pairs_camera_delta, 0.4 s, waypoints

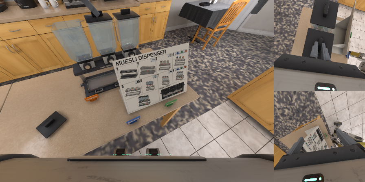R 420 -230 275, 0 58 81, 21 79 -57, 110. L -181 -347 401, 52 28 81, 42 73 -53, 11. Base. Head 0 54. Camera 1291, 0 -58 -81

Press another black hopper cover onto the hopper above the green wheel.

R: position x=-1 y=+1 z=+0 rotation rx=+0.2 ry=-0.1 rz=+0.1 | L: position x=+0 y=+3 z=+4 rotation rx=+0.2 ry=+0.4 rz=+0.3 grip=-11 | base forward=+0 left=+0 turn_left=+0.0
